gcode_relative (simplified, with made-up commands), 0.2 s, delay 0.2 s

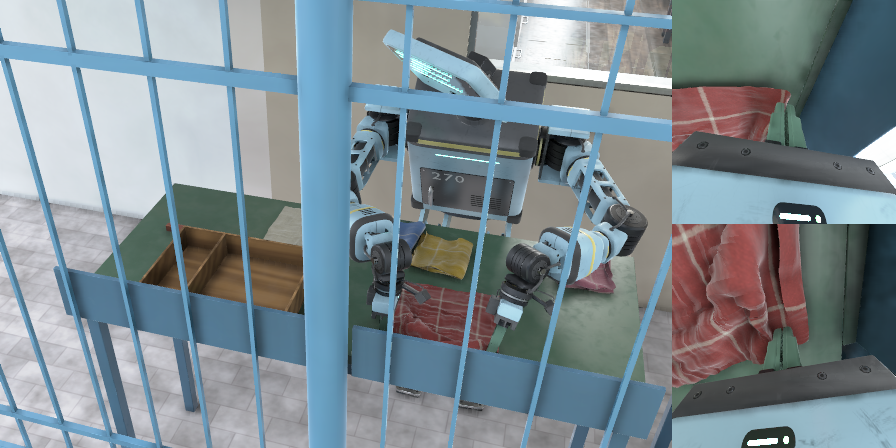R 672 -107 14, 9 -1 -100, 100 0 9, 1. L 699 139 50, 43 -21 -88, 90 0 44, 2. Base. Camera 1865 113 1170, -79 -22 -58, -27 96 0

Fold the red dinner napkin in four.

T1 G91 G1 X2.2 Y-0.7 Z8.4 A0.0 B0.4 C0.0 S20.1
T2 G91 G1 X0.0 Y0.0 Z0.0 A0.0 B0.0 C0.0 S0.0
